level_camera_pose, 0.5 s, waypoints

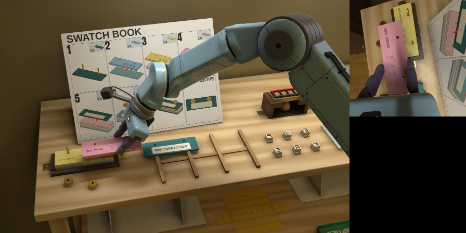R -142 687 802, -61 78 -14, -23 -1 97, 51. Base. Camera 763, 0 62 79, 100 0 0
R464672450439578486477499597051 B500500500

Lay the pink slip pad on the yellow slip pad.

R446674453438577487479499598040
